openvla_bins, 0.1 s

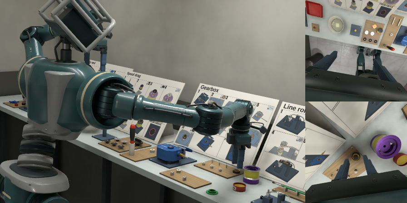R 314 228 1797, -5 98 21, 19 21 -96, 42. L -246 -148 2056, -5 98 20, 64 19 -74, 110. Base. Camera 1416, 5 -98 -20

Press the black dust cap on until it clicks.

128 132 129 128 128 128 96 128 128 128 128 128 128 255 128 128 128
